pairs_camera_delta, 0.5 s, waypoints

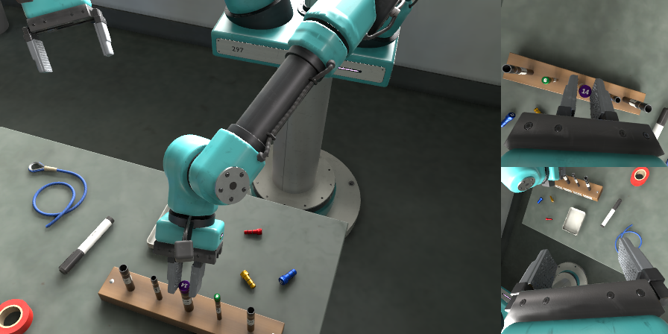R -286 -180 780, 26 94 20, -96 28 -5, 94. L -101 181 742, -12 97 20, -98 -15 12, 22. Camera 788, 0 -66 -75

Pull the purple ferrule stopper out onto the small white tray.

L: position x=+0 y=-7 z=-7 grip=-21
